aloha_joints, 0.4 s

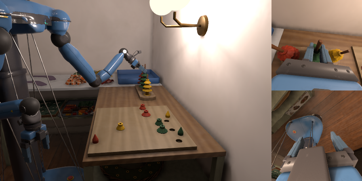R joints 5 -38 143 0 -105 0, 202 -227 764, 0 0 -100, -8 -100 0, 94. L joints 53 29 103 29 -89 152, 531 632 991, 74 18 -64, 24 -97 0, 25. Torso joints 585. Base. Camera 794 -830 1276, -22 93 -29, 97 23 1
[0.922, 0.510, 1.791, 0.503, -1.553, 2.655, 0.26, 0.090, -0.662, 2.495, -0.003, -1.836, -0.007, 1.00, 0.585, 0.000, 0.000, 0.000]

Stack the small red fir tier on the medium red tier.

[0.920, 0.506, 1.790, 0.500, -1.548, 2.655, 0.44, 0.090, -0.662, 2.495, -0.003, -1.836, -0.007, 1.00, 0.585, 0.000, 0.000, 0.000]
